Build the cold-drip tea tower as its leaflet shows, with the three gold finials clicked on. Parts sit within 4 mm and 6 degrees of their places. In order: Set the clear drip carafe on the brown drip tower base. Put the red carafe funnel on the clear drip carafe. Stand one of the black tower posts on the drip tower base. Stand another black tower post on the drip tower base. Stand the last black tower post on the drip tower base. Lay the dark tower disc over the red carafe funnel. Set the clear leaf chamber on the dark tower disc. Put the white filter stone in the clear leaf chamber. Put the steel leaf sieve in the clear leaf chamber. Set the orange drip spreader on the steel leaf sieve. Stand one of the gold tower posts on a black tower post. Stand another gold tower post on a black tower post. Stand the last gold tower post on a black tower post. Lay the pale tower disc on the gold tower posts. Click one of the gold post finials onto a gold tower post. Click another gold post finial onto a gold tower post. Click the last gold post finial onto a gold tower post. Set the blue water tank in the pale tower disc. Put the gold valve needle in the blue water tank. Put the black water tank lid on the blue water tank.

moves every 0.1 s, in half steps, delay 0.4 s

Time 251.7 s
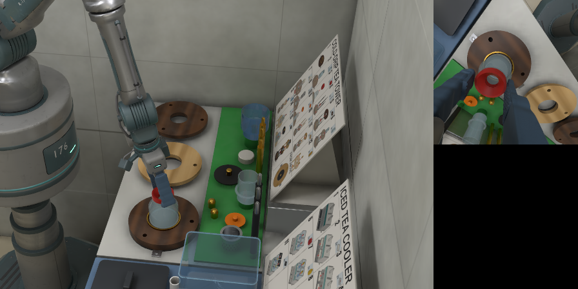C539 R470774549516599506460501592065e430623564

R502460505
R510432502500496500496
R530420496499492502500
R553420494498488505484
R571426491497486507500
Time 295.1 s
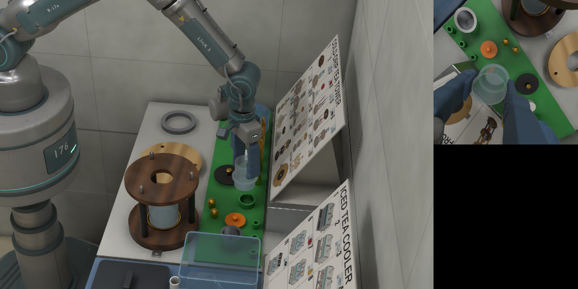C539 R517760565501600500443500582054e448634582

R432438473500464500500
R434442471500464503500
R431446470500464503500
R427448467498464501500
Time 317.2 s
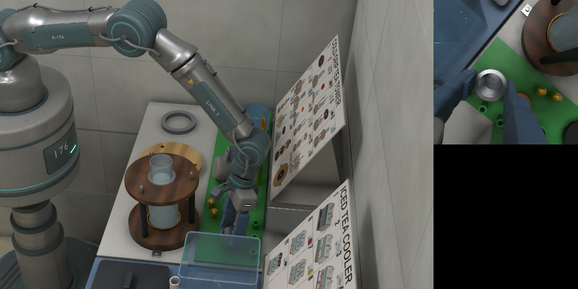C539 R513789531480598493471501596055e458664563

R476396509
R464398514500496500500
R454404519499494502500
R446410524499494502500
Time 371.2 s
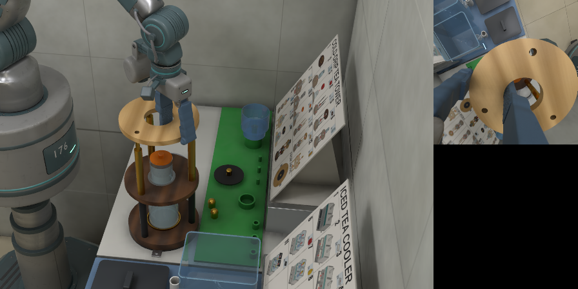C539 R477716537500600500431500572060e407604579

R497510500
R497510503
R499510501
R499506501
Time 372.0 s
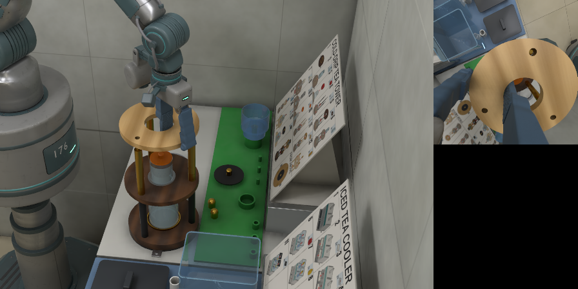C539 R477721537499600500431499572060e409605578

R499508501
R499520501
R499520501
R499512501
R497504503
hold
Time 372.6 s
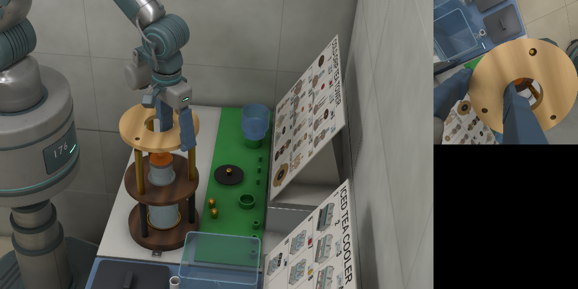C539 R477723537499600500431499572060e410606577

hold
R499498501500500500510
hold
hold
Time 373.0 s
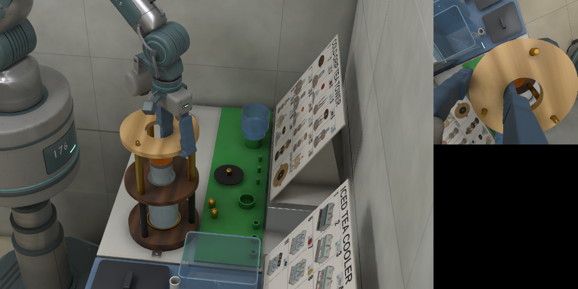C539 R477725537499600500431499572060e411606577

hold
R497496503
R496492504
R496472504
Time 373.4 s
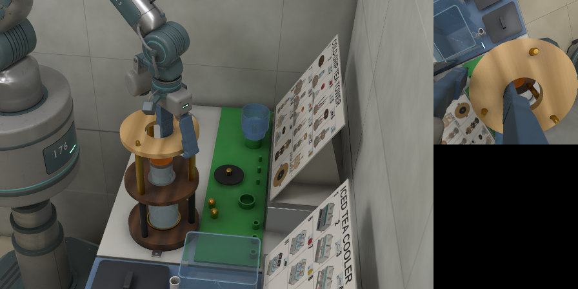C539 R478725537499600500431499572070e411606577

R499440504499500501500
R517420511497500503497
R546420525493502507500
R571448536490502510489
R587486545489504512500
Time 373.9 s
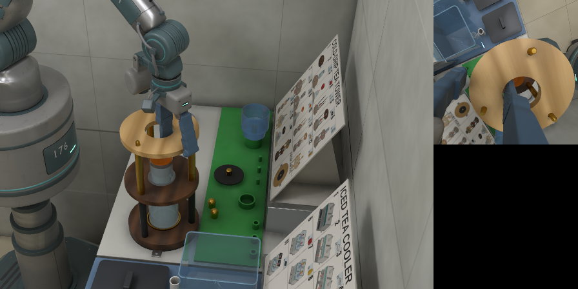C539 R477722538499600500431499572070e408605578

R585528544488504513486
R571560539486504515500
R552584532486504515490
R536596522487504515500
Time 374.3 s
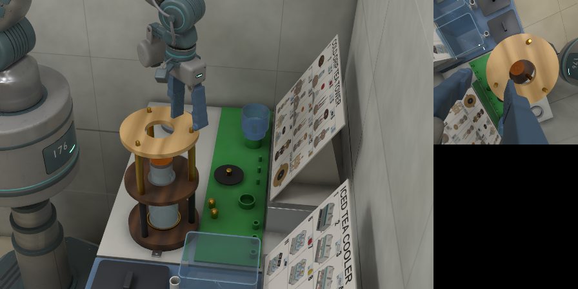C539 R488708543494600495432499573059e415607582

R521602516485504514500
R511606509487506512500
R502608507488504514500
R496608502488504514500
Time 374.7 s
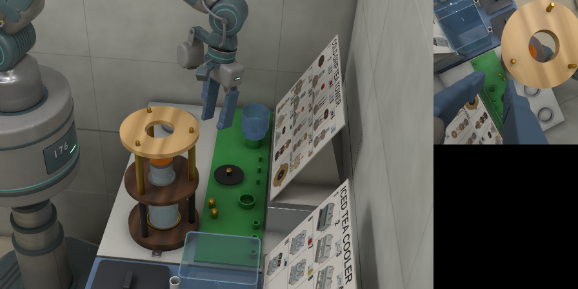C539 R503725551480597485435499576036e434620583

R492608501487504513497
R486608499488504511500
R484606498491502511500
R482604496494502508500
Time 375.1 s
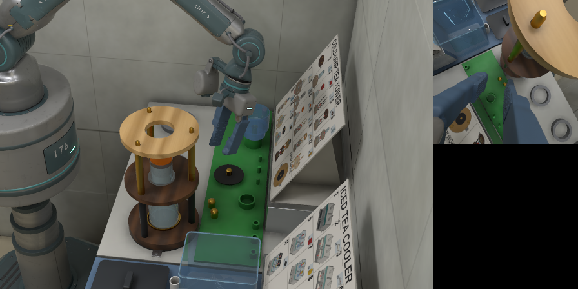C539 R505745553471593478437499578036e448634584

R485594496496502505500
R490574497
R496546499498500499500
R497518500
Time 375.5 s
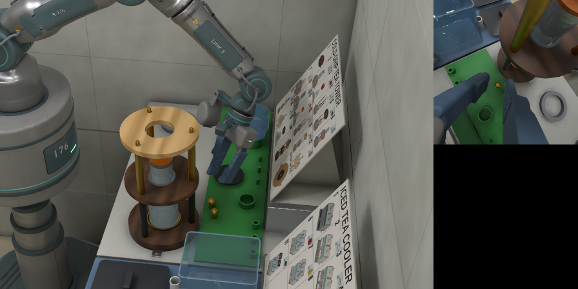C539 R503769552461588471439499580033e459651584

hold
hold
hold
hold
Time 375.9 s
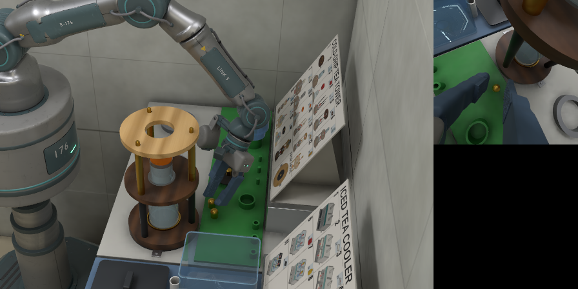C539 R501783552460587470440500580033e463659584

hold
hold
R497496498
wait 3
R498518499
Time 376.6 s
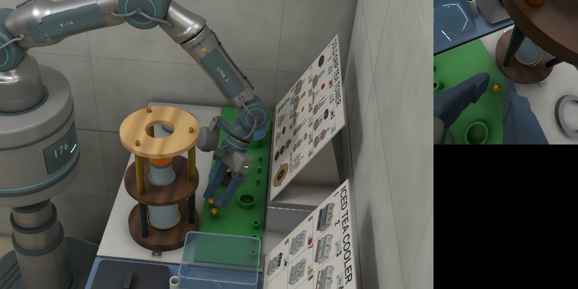C539 R501783552460587470440500580033e462658583

R500536497500498500500
R500542497
R500536500
R500528497
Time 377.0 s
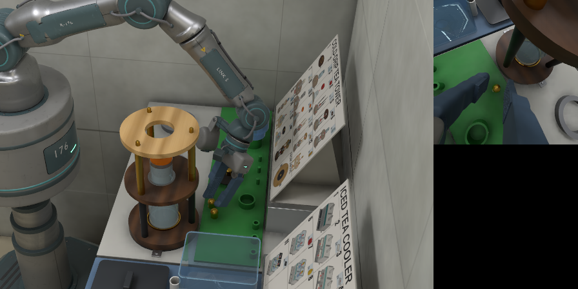C539 R501783552460587470440500580033e463659583

R501522496500500500500
R501510496
hold
hold
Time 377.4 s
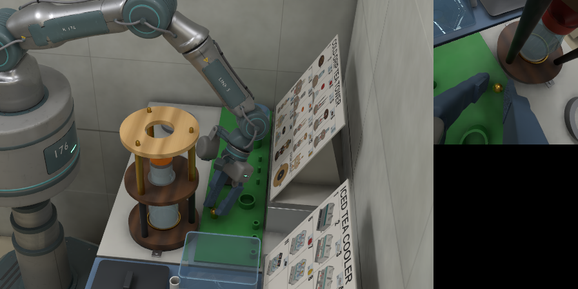C539 R502792551460587470440500580033e465666583

R497496500500500500467
hold
hold
R498498499
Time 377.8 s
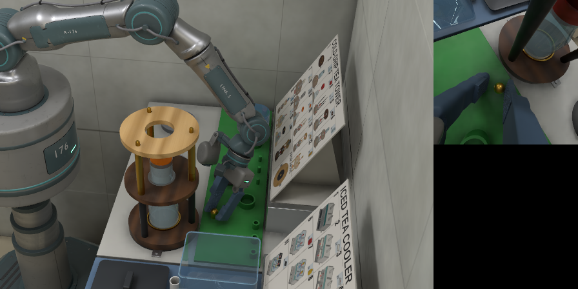C539 R502794551460586470440500580033e466668582

hold
hold
hold
hold
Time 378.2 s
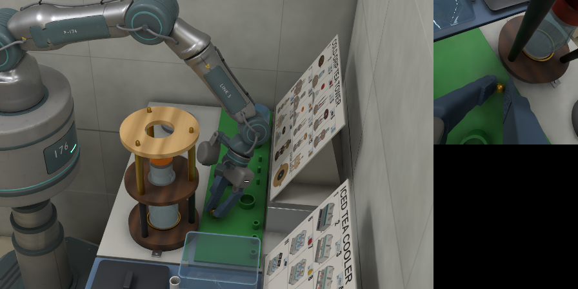C539 R502794551460586470440499580019e466668582

R497474500
R498448499
R500416500
R503398500500498500500
R507388501500494500500
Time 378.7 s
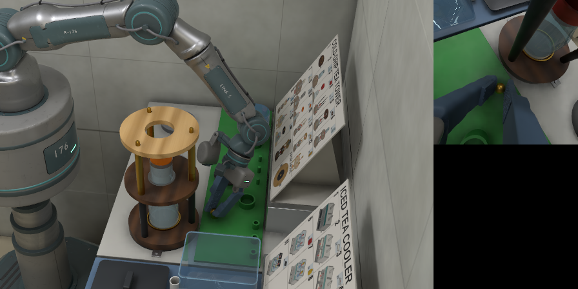C539 R502794551459586470440499580018e465667582

R509386502500492500500
R507384501499490502500
R504384498499488502500
R498384496499488502500
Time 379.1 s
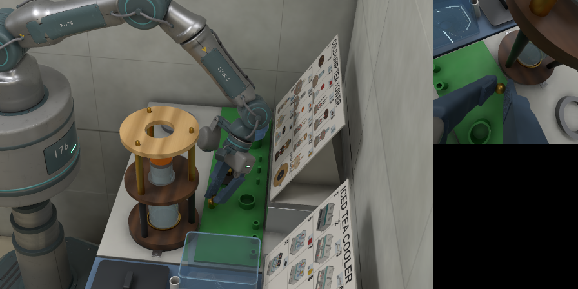C539 R503773551461587469438500578018e460652584

R493384493500488500500
R486386489501486501500
R479388484501484501500
R471390481499484501500
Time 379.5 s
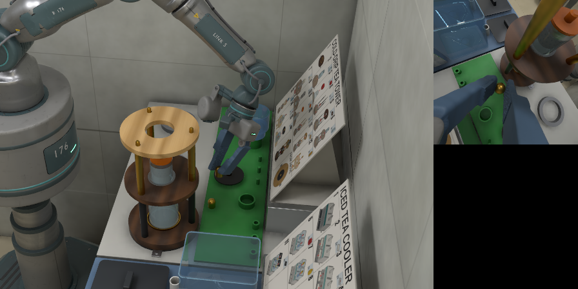C539 R505752551464587466432500573018e452638587

R462392478498484501500
R450400474500486500500
R437410468500486500500
R424424461498486501500
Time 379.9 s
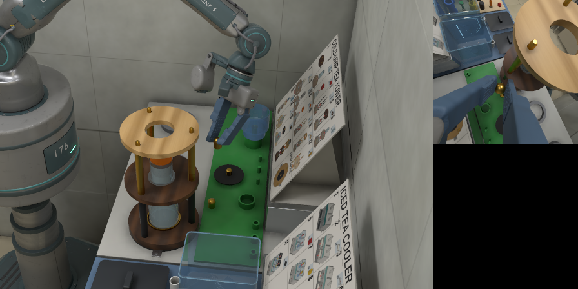C539 R502728548467587463424500565018e439623588

R414438457498486501500
R405460454501486502500
R401480453501488502500
R401504453498490501500
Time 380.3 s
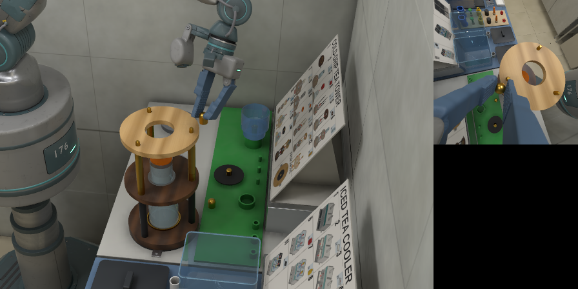C539 R490708542472587459417500556018e422610588

R409526459498490501500
R433540472500492500500
R459542485500496500500
R482528495
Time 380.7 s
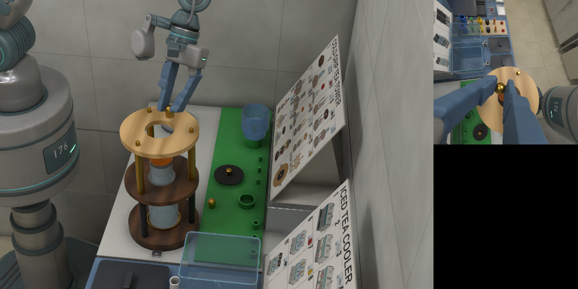C539 R470702533476587457412500548018e404602588

R496510500
hold
hold
hold
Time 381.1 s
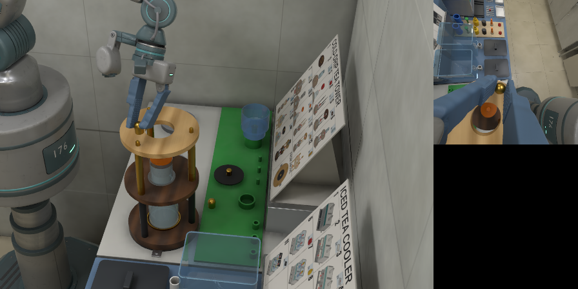C539 R458710527478587455410500544018e401600587

R497504504
R497510504
R497512504
R499512503
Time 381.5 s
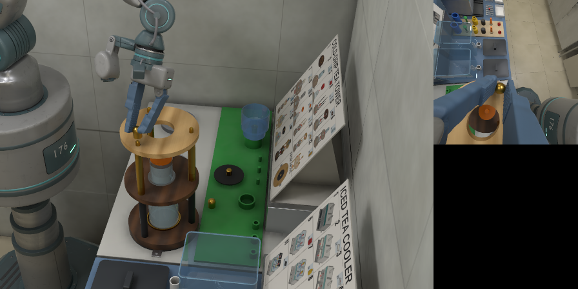C539 R458710527478587455410500544018e401600587

R499512503
R498512501
R496512502
R496514502
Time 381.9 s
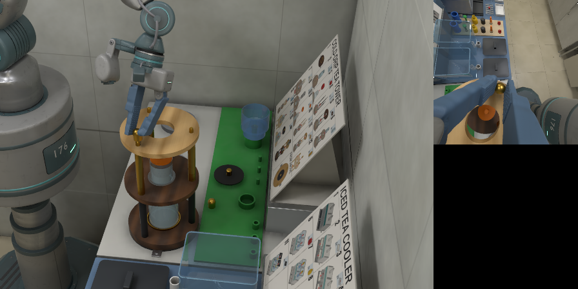C539 R458713527478587455410500544018e402601587

R498516501
R497516499
R496520497
R496524495
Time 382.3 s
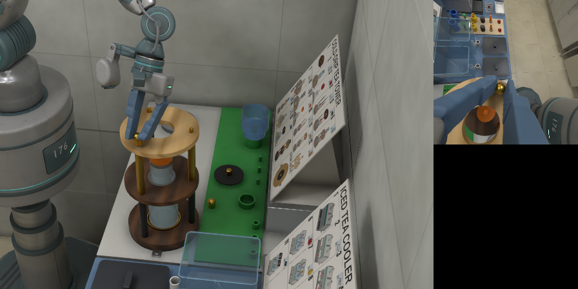C539 R458716527478587455410500544018e404602586

R496524495
hold
hold
R496518500
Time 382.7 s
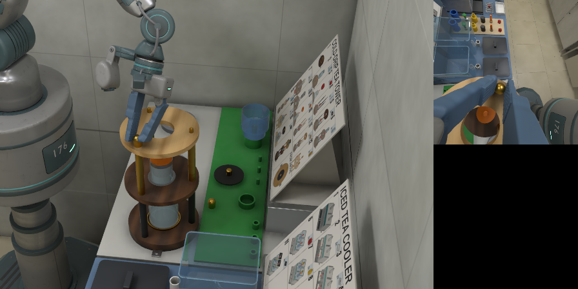C539 R458717527479586454410501544018e405602586

R496510502
R498498501
R498490501
R496488502
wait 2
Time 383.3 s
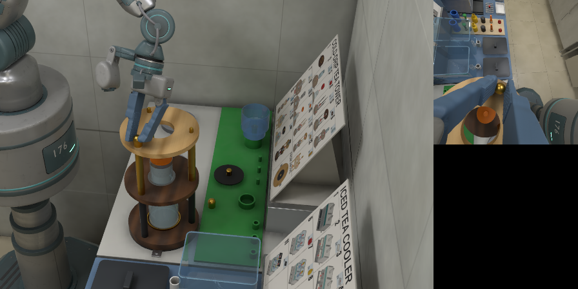C539 R458717527478586454410501544018e405602586

hold
hold
R498500501
R498506501500500500511
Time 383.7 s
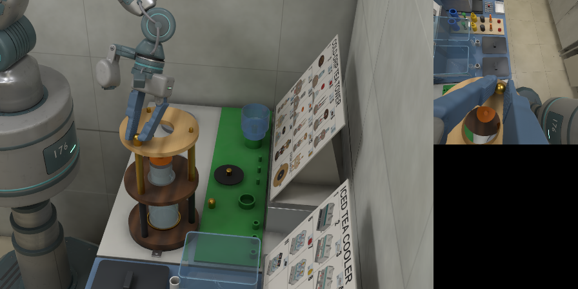C539 R458716527478587455410500544018e404602586

hold
hold
hold
hold
R496494502
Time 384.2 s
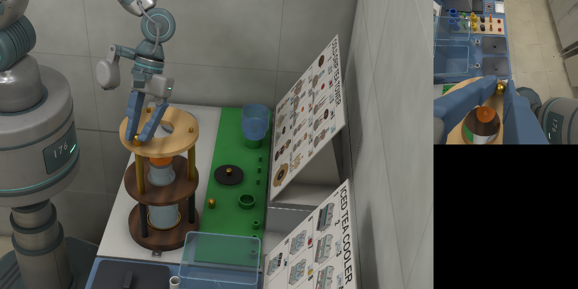C539 R458717527478587455410500544018e404602586

R495486504
R497458508500498500500
R505434515502496499500
R523436540504496498500
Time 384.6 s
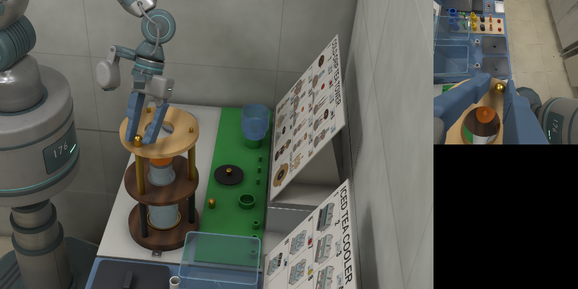C539 R458717527478587455410500544029e404602586

R542458567505494498500
R556484586505492498500
R558504593506490498500
R556520594507488497500
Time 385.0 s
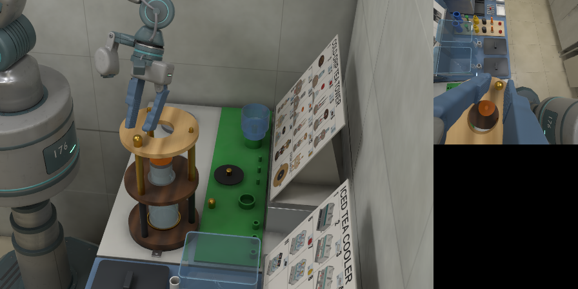C539 R460706532479587456409500542029e398599590

R555528590509488496500
R555532591511488496500
R556534589511486496500
R553538588511486496500
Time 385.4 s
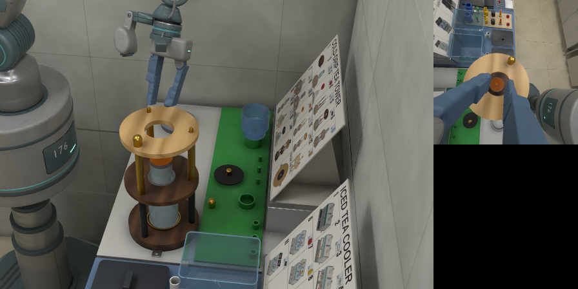C539 R473706553485590458406500534029e402600594

R555540588513486496500
R554542587514484496500
R553544586514484497500
R552546585514484497500
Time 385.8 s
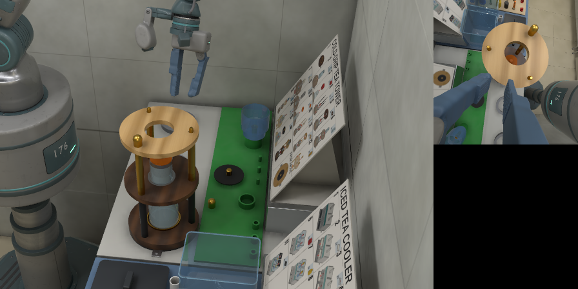C539 R484713569490592463403500526029e410603598

R551546585513484496500
R550548586514484496500
R550548585514484498500
R551550584514484499500
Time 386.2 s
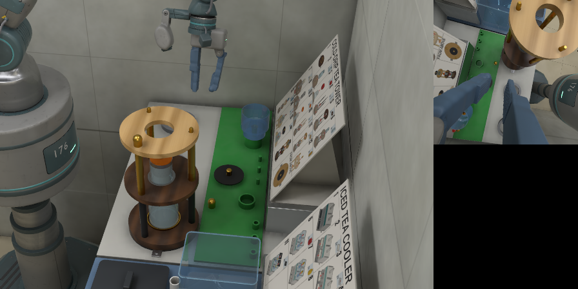C539 R496722587495595470401499515029e420608603

R550552581514484497500
R550552583512484498500
R550552582512486498500
R549554582512486500500
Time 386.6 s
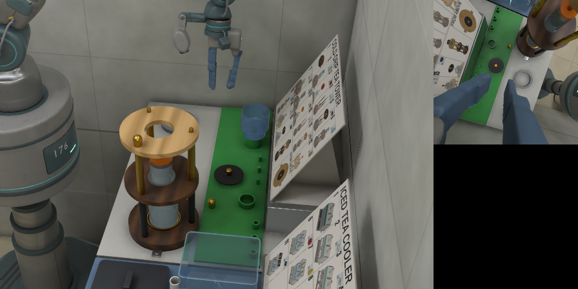C539 R507732606498598478400499503029e430615609

R548556579512486501500
R548556578512486499500
R546556579512486499500
R546558577510488499500
